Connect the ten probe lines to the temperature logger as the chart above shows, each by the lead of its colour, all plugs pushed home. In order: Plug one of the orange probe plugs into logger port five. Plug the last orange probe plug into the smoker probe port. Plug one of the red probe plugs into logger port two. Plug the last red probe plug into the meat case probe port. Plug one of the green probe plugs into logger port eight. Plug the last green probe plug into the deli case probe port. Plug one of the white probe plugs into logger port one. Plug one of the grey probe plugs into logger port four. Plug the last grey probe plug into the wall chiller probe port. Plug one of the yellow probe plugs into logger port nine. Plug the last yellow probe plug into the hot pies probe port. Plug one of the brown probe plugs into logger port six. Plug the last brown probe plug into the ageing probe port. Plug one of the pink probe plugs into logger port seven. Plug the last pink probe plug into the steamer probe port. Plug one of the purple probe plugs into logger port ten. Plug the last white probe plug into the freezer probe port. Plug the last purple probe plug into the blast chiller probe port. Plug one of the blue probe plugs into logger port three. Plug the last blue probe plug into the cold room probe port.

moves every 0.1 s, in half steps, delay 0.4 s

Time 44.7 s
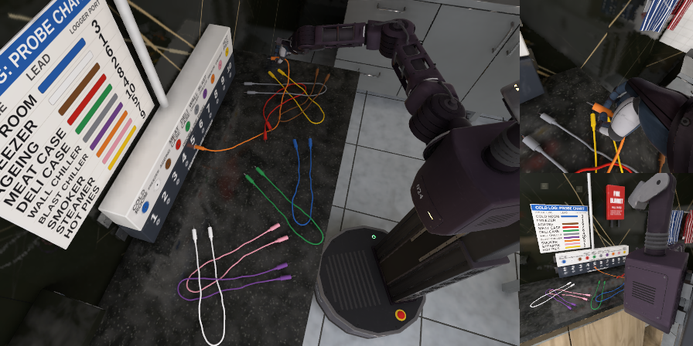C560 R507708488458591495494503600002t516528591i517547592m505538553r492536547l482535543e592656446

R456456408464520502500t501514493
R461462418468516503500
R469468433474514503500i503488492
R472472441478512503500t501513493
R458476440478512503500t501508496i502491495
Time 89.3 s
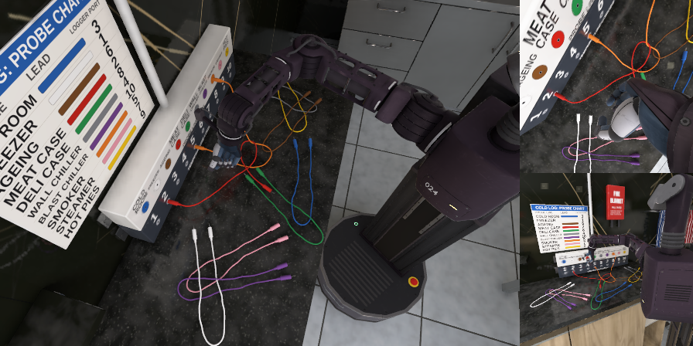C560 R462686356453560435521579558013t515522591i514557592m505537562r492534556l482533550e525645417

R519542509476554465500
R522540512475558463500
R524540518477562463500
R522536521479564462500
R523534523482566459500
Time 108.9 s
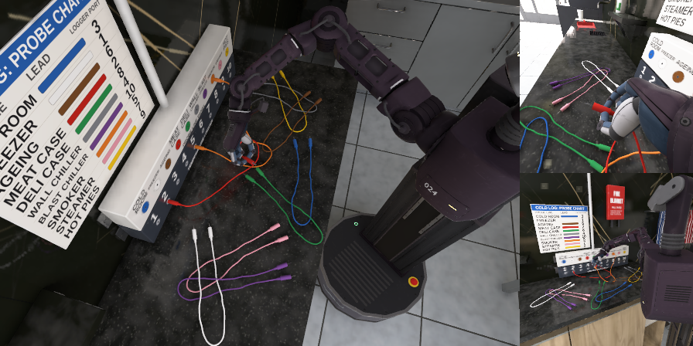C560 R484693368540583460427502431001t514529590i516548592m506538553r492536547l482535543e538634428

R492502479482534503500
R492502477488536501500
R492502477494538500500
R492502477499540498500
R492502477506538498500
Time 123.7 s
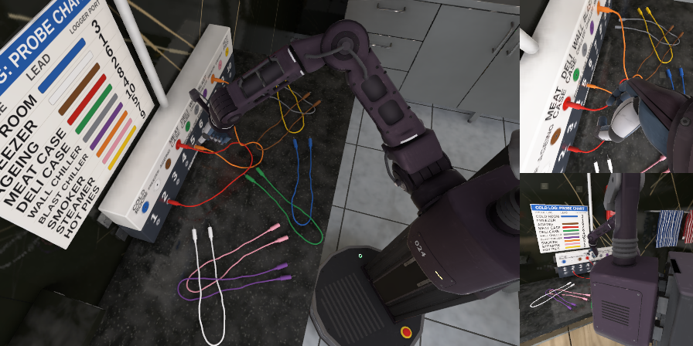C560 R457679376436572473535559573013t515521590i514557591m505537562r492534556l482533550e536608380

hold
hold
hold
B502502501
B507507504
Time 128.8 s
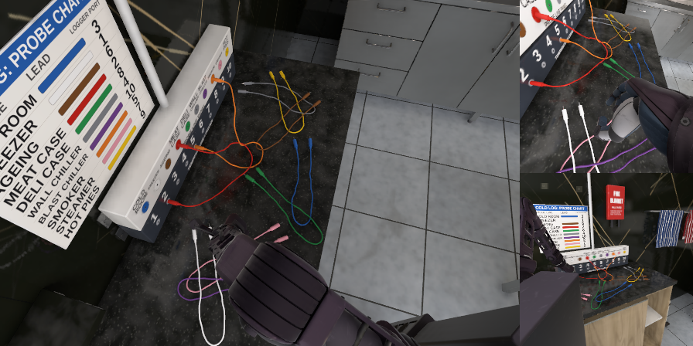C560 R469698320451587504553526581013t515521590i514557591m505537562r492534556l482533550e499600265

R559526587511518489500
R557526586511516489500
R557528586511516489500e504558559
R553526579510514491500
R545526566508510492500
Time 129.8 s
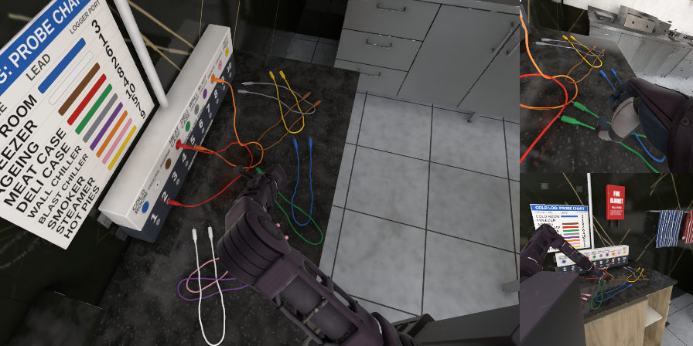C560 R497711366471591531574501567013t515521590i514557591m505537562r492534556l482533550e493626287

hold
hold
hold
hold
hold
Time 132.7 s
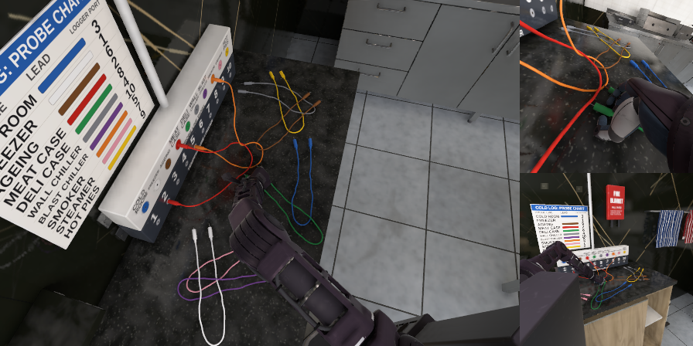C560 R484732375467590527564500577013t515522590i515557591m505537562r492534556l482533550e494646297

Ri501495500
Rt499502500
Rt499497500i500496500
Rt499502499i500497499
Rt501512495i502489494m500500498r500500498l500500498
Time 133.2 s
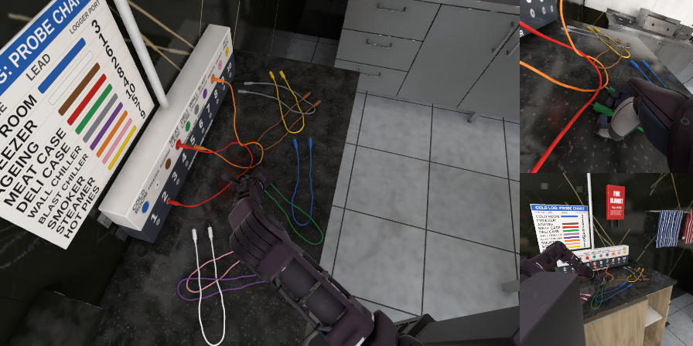C560 R484731374467590527564500577007t515525591i515554591m505537562r492534556l482533550e494646297

Rt502520490i504483489m500500497
Rt502520489i504483488r500500498
Rt502520489i504482488m500500497r500500498l501500498
Rr500500498
Rt502518490i504483490m500500497r500500498l501500498
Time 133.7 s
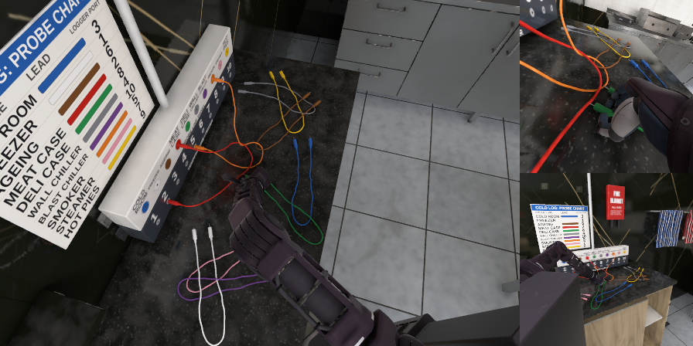C560 R484732375467590527564501577002t515528589i516548590m505537561r492534555l482533549e494646297

Rt502517490i504484490r500500498l500500498
Rt501515492i503486492m500500498r500500498
Rt501513493i503488493m500500498r500500498l500500498
Rt501512494i502489494m500500498r500500498l500501498
Rt501511494i502490494m500501498r500500498
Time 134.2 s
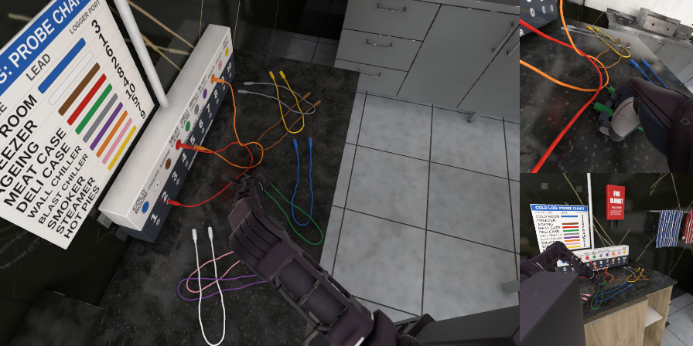C560 R484732374467590527564501577000t515529589i516547590m505537556r492534552l483533546e494646297

Rt501510495i502490495r500501498
Rl500501499
hold
Rr499501499
Ri502491495l500501500
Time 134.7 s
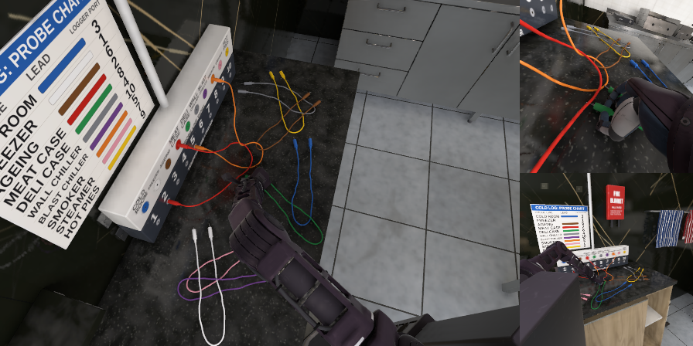C560 R484732375467590527564501577001t515529589i517548591m505537553r492534548l482534543e494646297

hold
hold
hold
R503484497i497490494r500501500
R505466496t501512495i497489493
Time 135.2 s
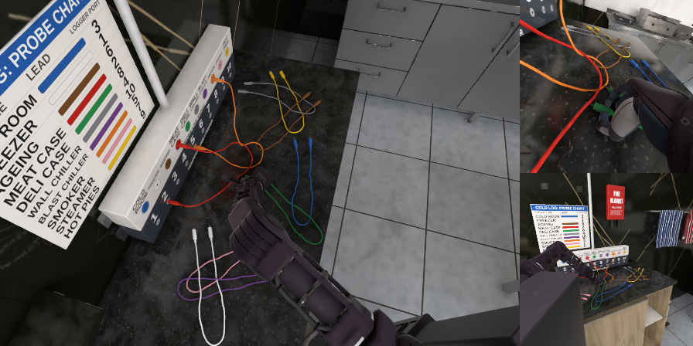C560 R484732375467590527564501577001t516529589i519548591m505538553r491536547l482535542e494646297

R516446491t502510495i498490494
R531438485t502506498i500494497
R543440482t502504498i500496498
R545450483
R541460484
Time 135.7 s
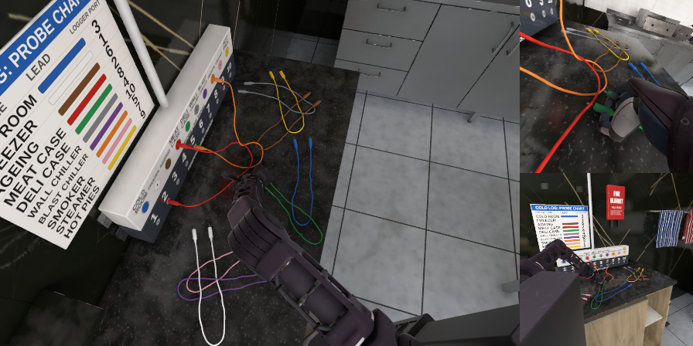C560 R485728375467591527564501577001t514529589i516548591m505538553r491536547l482535543e494643296

R534470487
R520482490
hold
hold
R501500498
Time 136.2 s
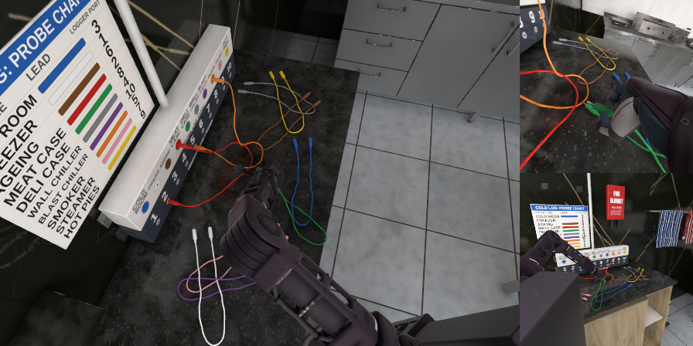C560 R495715371467590527564501577002t516528590i516548591m505538553r491536547l482535543e492632290

hold
B498499500
B493495500
B486489500
B479483500
B471478500
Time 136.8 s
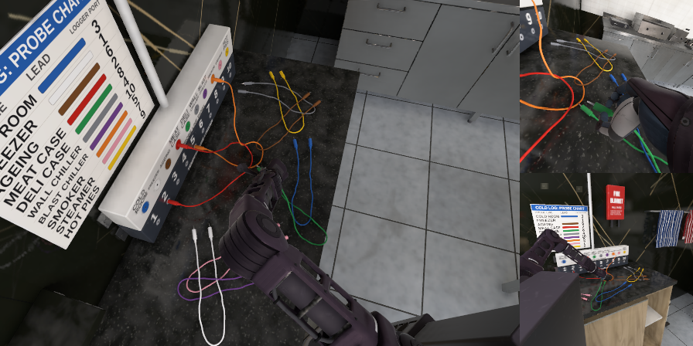C560 R496714371467590527564501577002t516528590i516548591m505538553r491536547l482535543e492631289

B464473500
B458469500
B453465500
B449462500
B446459500
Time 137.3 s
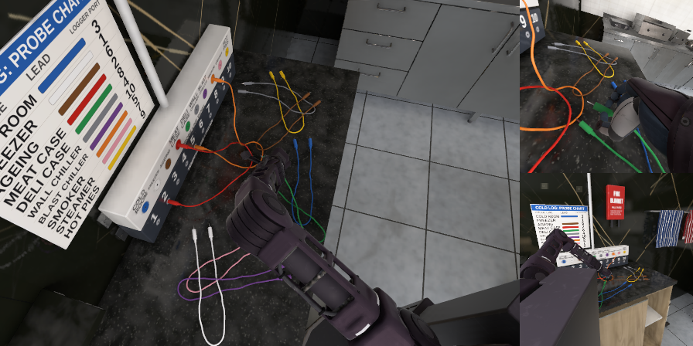C560 R499714383467591527564500577002t516528590i516548591m505538553r491536547l482535543e495631300

B443457500
B442456500
B441455500
B442456500
B443457500
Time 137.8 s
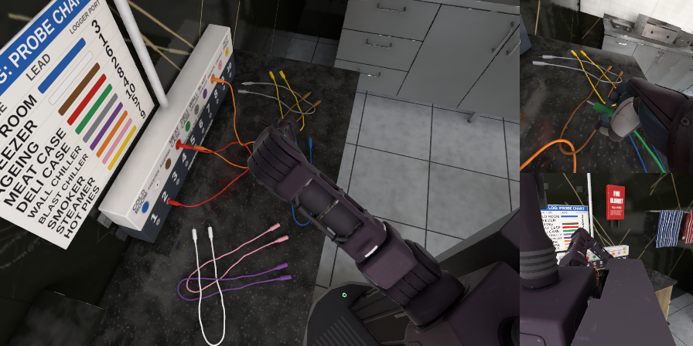C560 R508714414467590527564501577002t516528590i516548591m505538553r491536547l482535543e503631329

B446460500
B451463500
B455466500
B460470500
B466475500
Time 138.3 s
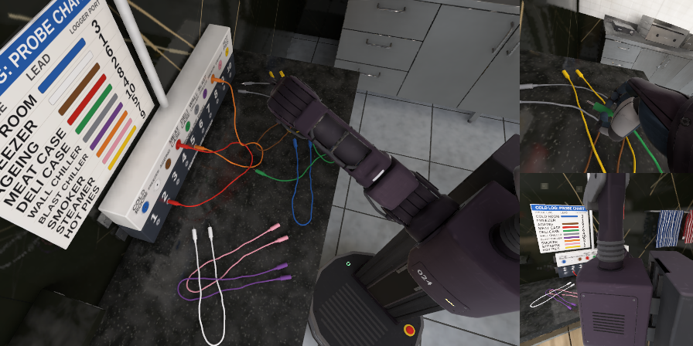C560 R518714450467591527564501577002t516528590i516548591m505538553r491536547l482535543e513631365

B473480500
B481485500
B489491500
hold
hold
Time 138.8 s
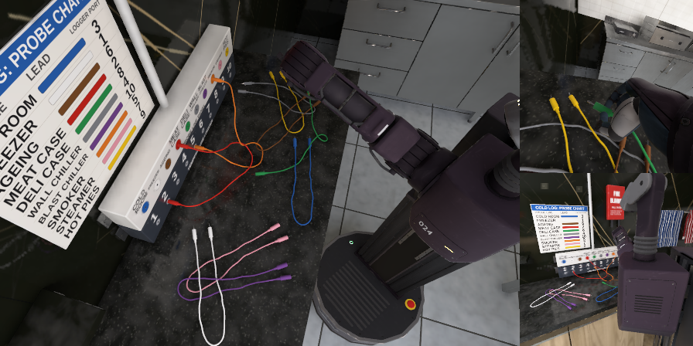C560 R525714475467591527564501577002t516528590i516548591m505538553r491536547l482535543e520631392

hold
hold
hold
hold
hold
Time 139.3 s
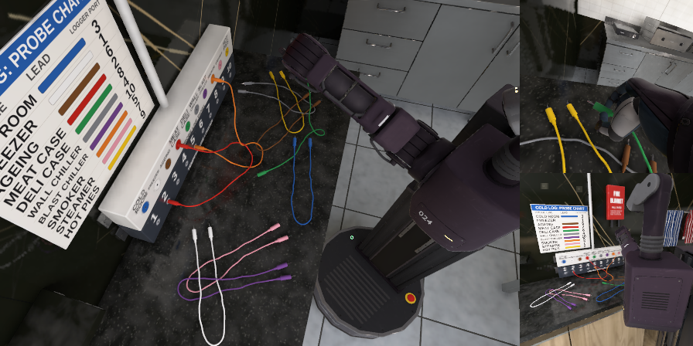C560 R526713480467590527564500577002t516528590i516548591m505538553r491536547l482535543e521631398

hold
R495498468499498502500
R489496439493496504500
R482494414486490510500
R477494401478486517500t500506498i501494497
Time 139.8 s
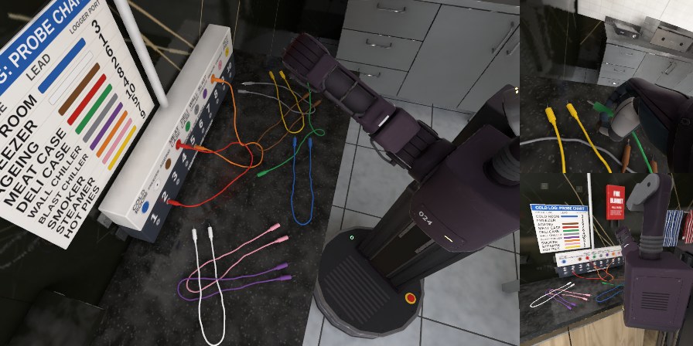C560 R526714480467591527564501577002t516528590i516548591m505538553r491536547l482535543e522631398

R472496398472482518500t500508497i501492496
R464498398470480519500t501509496i502491495
R454498401471480516500t501511495i502490494
R446498403471482514500t501512494i501489493
R433500408473484514500t502512494i500488492
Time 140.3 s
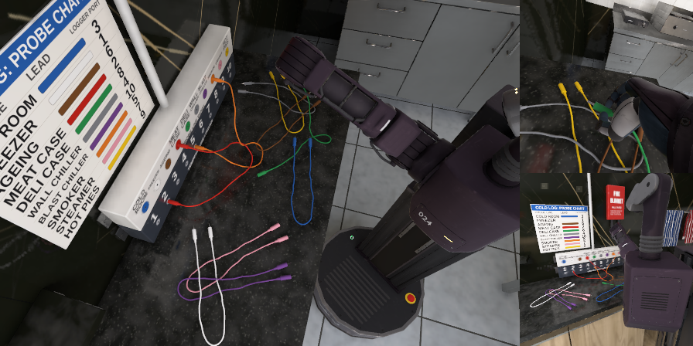C560 R522713462458590514558514580002t516528590i516548591m505538553r491536547l482535543e518626390

R426504419472484512500t503514494i499487492
R418508435472484512500
R413508454474484511500t502513494i502489494e609506617
R415510478476484511500t502510495i502490495e608548628
R420510495475484509500t502511494i501489493e585582613
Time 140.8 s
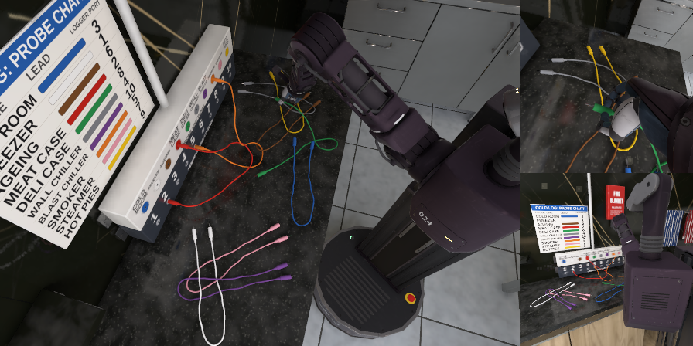C560 R508712437447584486542540581001t515529590i516547590m505538553r491536547l482535543e525612387

R419512506475486509500t502513493i502488492
R410514512481490507500i503487492
R406514522489494505500
R420512534
R443510541
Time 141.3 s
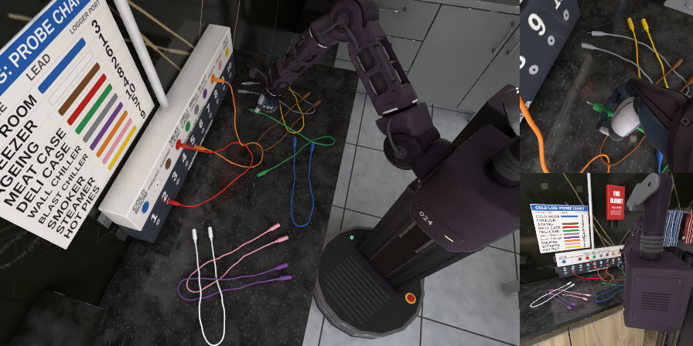C560 R487715430444573461527561575001t515529590i517548591m505538553r491536547l482535543e548617412

R473506545501500502500
R492502539
R501498525t502511494i502489494
Rt501507497i501493497
Rt501506497i501494497
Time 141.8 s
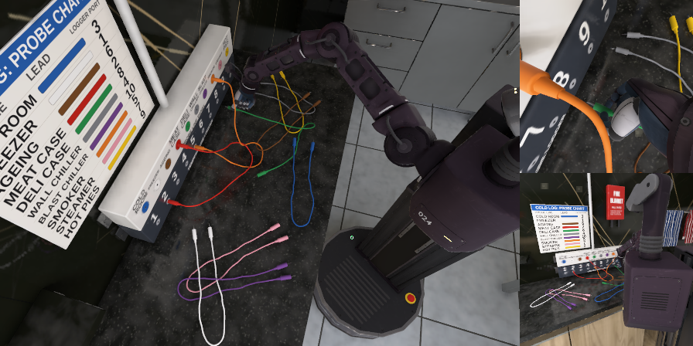C560 R468718438444569453523567571001t515529590i515547591m505538553r491536547l482535543e544638420

Rt501506498
hold
hold
hold
R495498497
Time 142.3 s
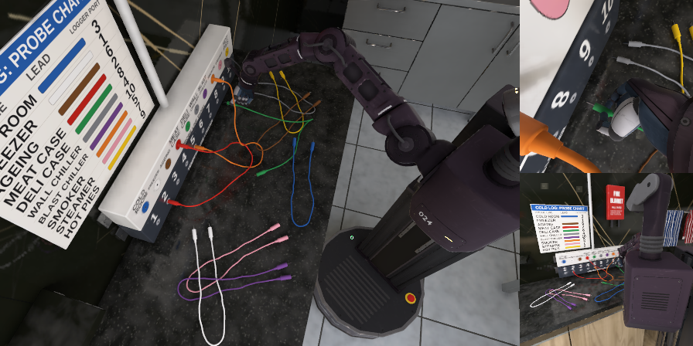C560 R468718442444568453522567571002t515528590i515548591m505538553r491536547l482535543e543642420

R487498497
R483498498
R485498500500498500500
R491498498
hold
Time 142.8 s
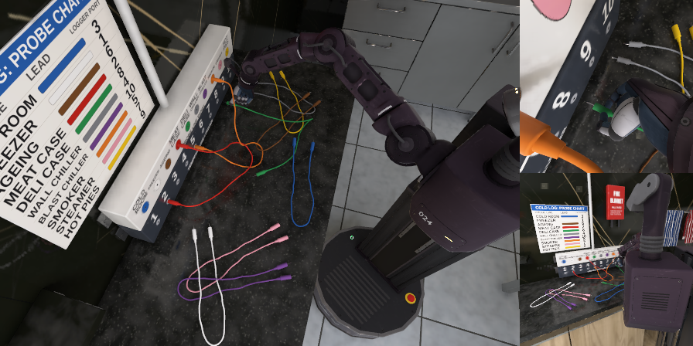C560 R467718443444568453522567571002t515528591i516548591m505538553r491536547l482535543e543642420

hold
hold
hold
R499498498
R498498499502498499500
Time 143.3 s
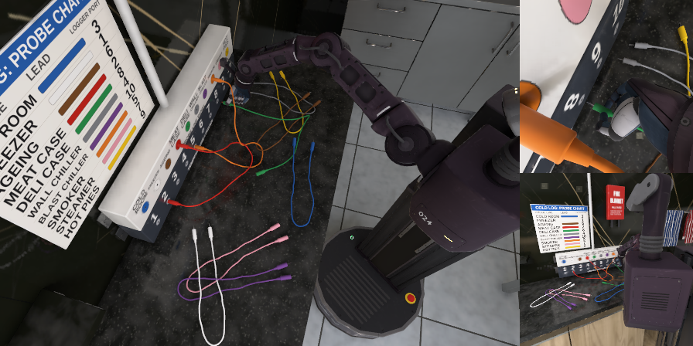C560 R464718443444568452522567571002t515528591i516548591m505538553r491536547l482535543e540645419

R496498499
R492498500
R489498499
R491500498
R494500500
R494498500
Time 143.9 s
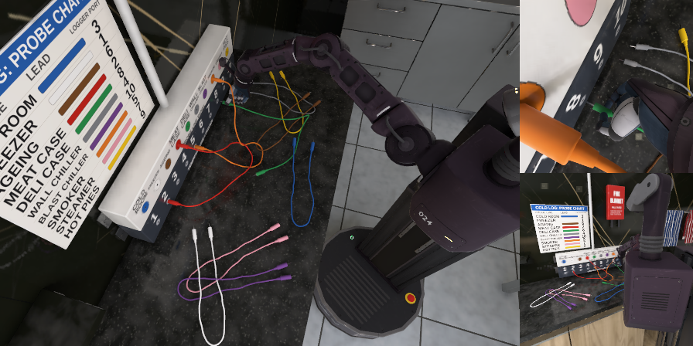C560 R464718443445569453521567572002t515528591i516548591m505538553r491536547l482535543e540645418

hold
hold
Rt502508496
Rt502507496i501494497
Rt502508496
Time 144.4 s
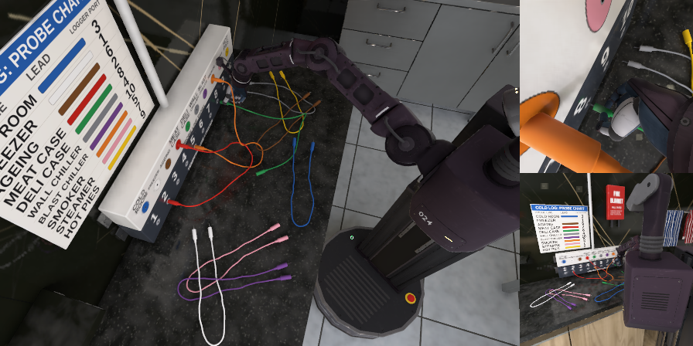C560 R462718444445569452521567572002t515528591i516548591m505538553r491536547l482535543e538647418

Rt502509496i502492496
Rt502510495i502491495
Rt502512495i502489494
Rt501513494i501488493
Rt502516491i503485490
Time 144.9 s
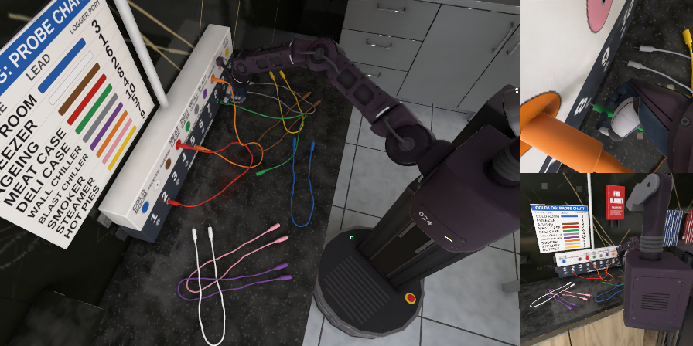C560 R461718444445568453521567572002t515528590i515548591m505538553r491536547l482535543e538647417

Rt502512494i502489493
R499498496501504504500t502509496i502491495
R495498497503512510500
R491498496504518515500t502511494i501488493
R489496497504520515500t502513493i501486491
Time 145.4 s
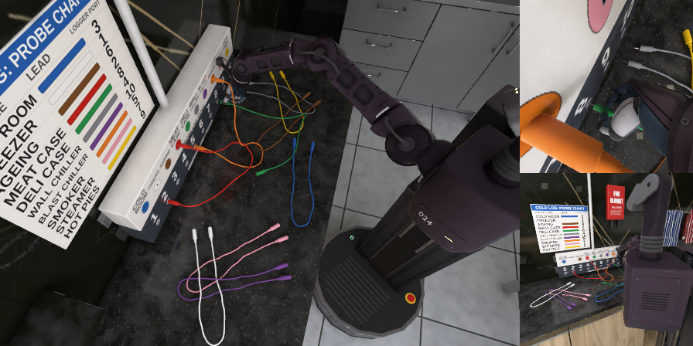C560 R461718444445568453521567572001t515529590i516547591m505538553r491536547l482535543e538647417

R489496497503518512500t503515491i503485490
R487498499503512503500t503517490i504484489
R487498499502506499500t503519488i504482487
R484498500499504498500t504520488i505481486
R482498501t503520487
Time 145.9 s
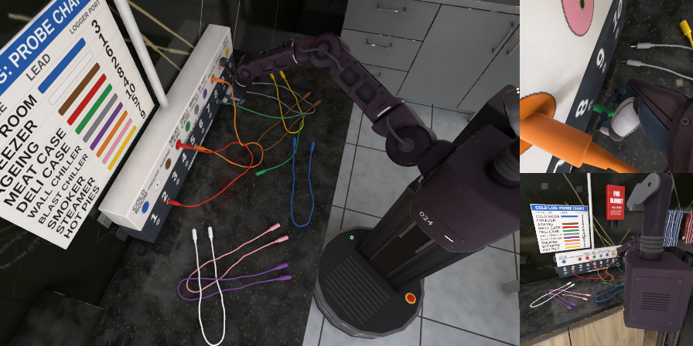C560 R460717444433564461523567570001t515529590i515548591m505538553r491536547l482535543e539645418

R480498501500502500500t504520488
hold
hold
hold
hold
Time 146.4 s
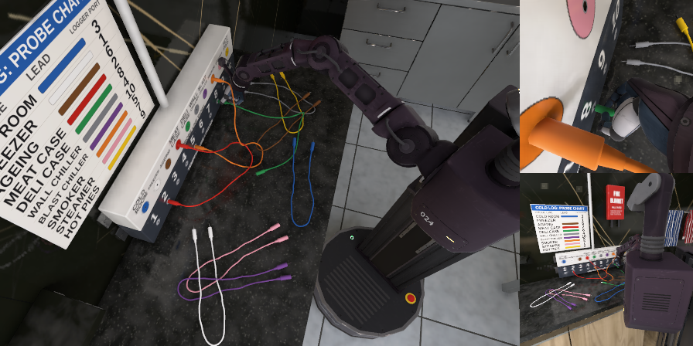C560 R458717445432564465527567569000t512530589i515548591m505538553r491536547l482535543e538646417

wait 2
R493498496t505518490i504482488
R496498495t504508496i502492495m500499504r500500501l501498502
R498498494t503496501i500504499m500498507r500499504l500499504
R498498494t502492501i499509500m500500505r500498505l500499504
R499498496t501490501i498509500m500500505l500499503
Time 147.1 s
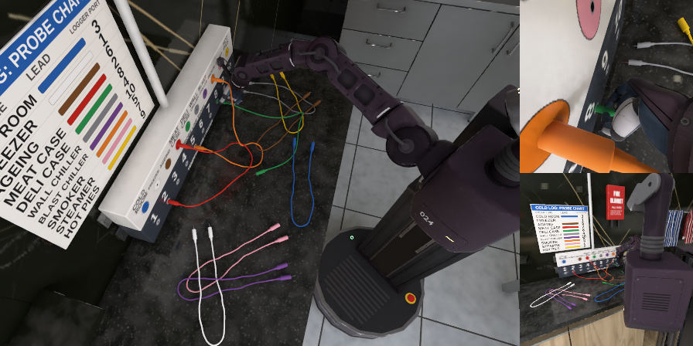C560 R458717445432565465528567569000t512530589i515548591m505538553r491536547l482535543e537646417

R505496496t500493501m500500504l500500502
R518488499t500498500i499502500r500500503
R534480503m500500503l500500501
R560472498l500500501
R584470487i500499500m500501500r500500501
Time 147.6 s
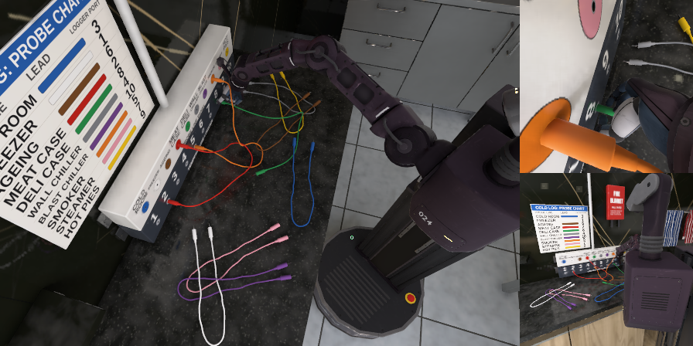C560 R457717445432564465527567569012t514522590i514557591m505536560r491534552l482533547e538645417

R601474474l501500501
R605480467m500500499r500499501
R603484461
R601486460l500499501
R593488462
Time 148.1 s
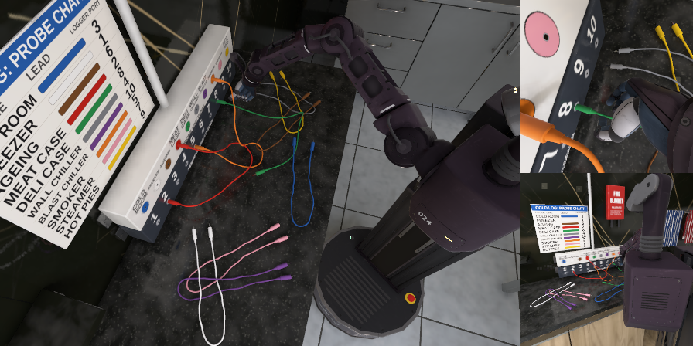C560 R471712444431564465527567570013t514521590i514558591m505537563r491534555l481534549e546634420

R584490465
R567492471
R552494477
R529496486
hold
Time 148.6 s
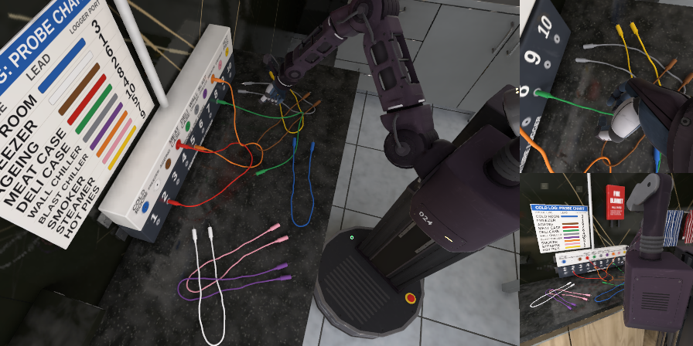C560 R496708436431564466527566570013t514521590i514557591m505536562r491534556l482533550e559615416

R501500496
hold
hold
hold
R499484496500492500500
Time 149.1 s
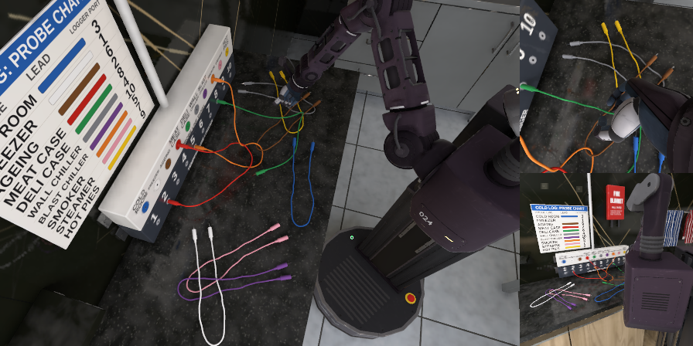C560 R505707432432564465527567569013t514521590i514557591m505536562r491534556l482533550e562608413

R499472498500482500500
R500474500500472500500
R502488499500464500500
R499496498500460500500
R498500499500458500500
R498498499500460500500
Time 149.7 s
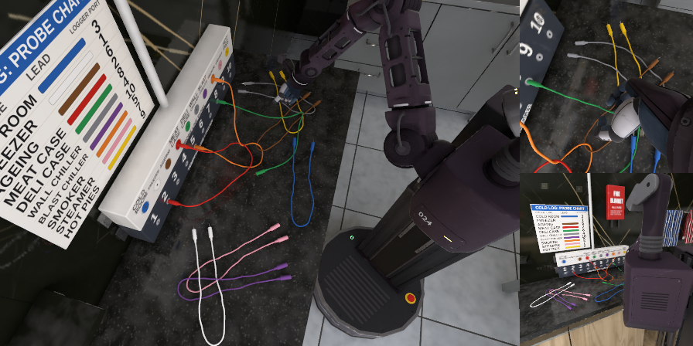C560 R505704432435564460522567571013t514521590i514557591m505536562r491534556l482533550e569610415

R497498497500460500500
R497496497500460500500
R498496499502458499500
R498496499502460499500
R497498497500460500500
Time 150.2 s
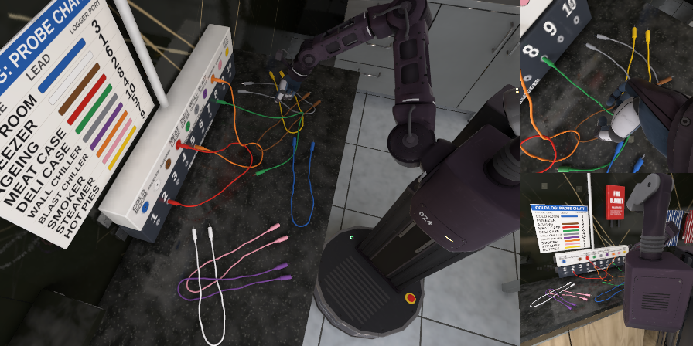C560 R506703432452564440496567574013t514521590i514557591m505536562r491534556l482533550e584624424

R499498496500460500500
R499498496500458500500
R498498499500460500500
R498496499500462500500
R497494497500464500500
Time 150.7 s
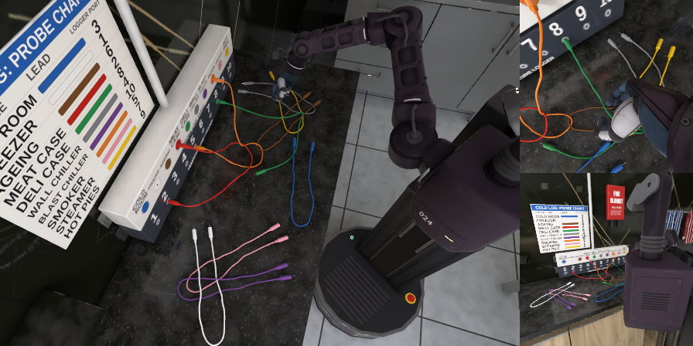C560 R506703432477564427471567568013t514521590i514557591m505536562r491534556l482533550e585635428

R499488496500468500500
R499472496500478500500
R499460496500488500500
R501468496
R501486496
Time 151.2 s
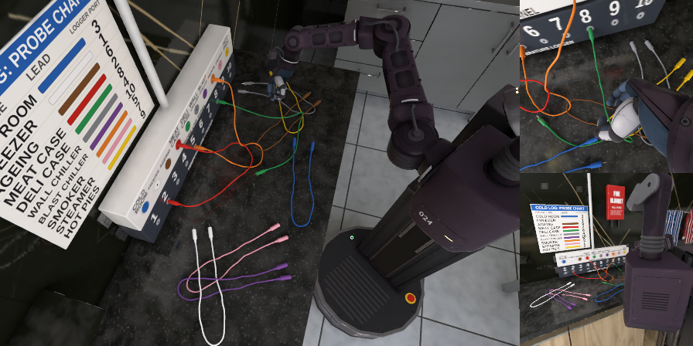C560 R506702432502564423450567554013t514521590i514557591m505536562r491534556l482533550e580642429

hold
hold
hold
B502502496
B507509486
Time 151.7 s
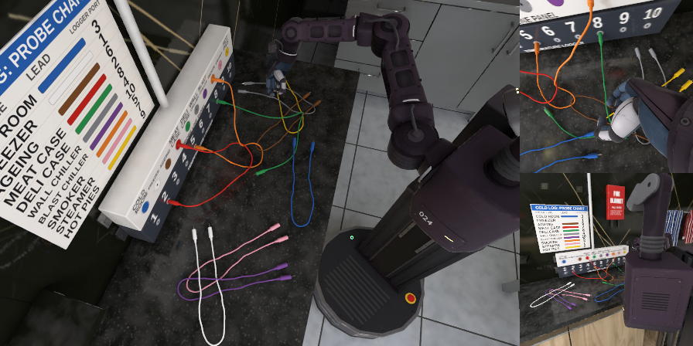C560 R507696432508564424446567550013t514521590i514557591m505536562r491534556l482533550e579641429

B515518471
B524527456
B531535443
B537541434
B540544427
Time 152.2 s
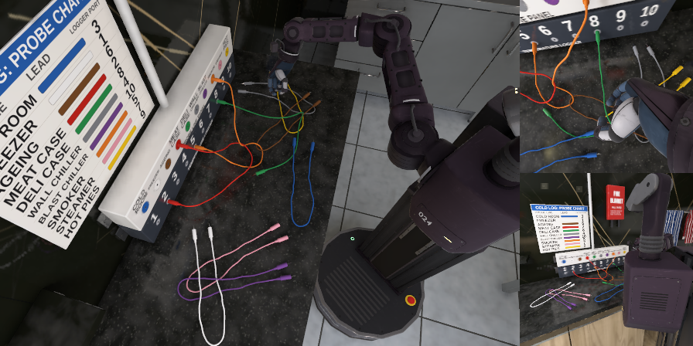C560 R509696433506564423447567551013t514521590i514557591m505536562r491534556l482533550e580641428

B542545424
B542545423
B540543428
B536539435
B529532448
